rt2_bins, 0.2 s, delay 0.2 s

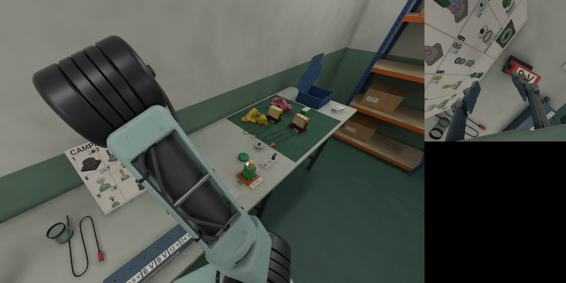R 506 184 159, 1 -1 -100, -33 -94 0, 75. Base. Camera -2 103 691, 69 -28 -66, -38 -92 0

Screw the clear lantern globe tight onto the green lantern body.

0 119 166 124 127 128 155 117 128 128 128
